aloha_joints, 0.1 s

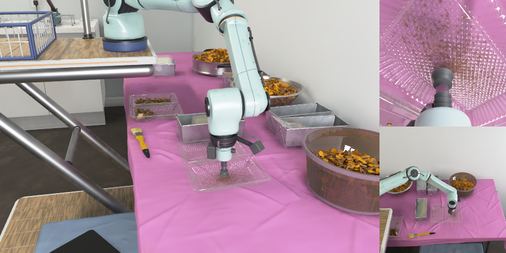R joints 48 85 -38 60 57 50 116, 486 -680 3, 6 0 -100, -51 -86 -3, 40. Camera 246 -1413 479, 18 90 -40, 98 -20 0
[0.841, 1.491, -0.662, 1.040, 1.001, 0.879, 2.024, 1.00]

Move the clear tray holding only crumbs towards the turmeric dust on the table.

[0.841, 1.492, -0.662, 1.040, 1.000, 0.880, 2.025, 0.00]
